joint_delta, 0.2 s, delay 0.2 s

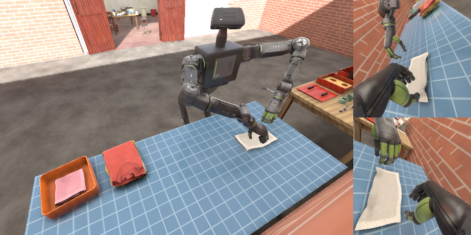R joints 91 34 -108 94 90 -29 3, 517 -30 888, 2 11 -99, 53 84 10, 36, tips 15 21 124, 21 72 126, 4 72 125, -12 73 122, -28 75 109. L joints 116 51 -145 118 100 -10 -16, 419 152 881, 8 -7 -99, -42 90 -10, 36, tips 15 -21 124, 21 -72 125, 4 -72 125, -13 -73 122, -27 -75 110. Torso joints 407. Base. Camera 878 -704 1607, -67 31 -68, 42 91 0

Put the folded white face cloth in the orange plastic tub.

R453428561364701395197501t500500500m500500500r500500500l500500500 L373487671441588363308501t500500500i500500500m500500500l500500500 T501 B500500500
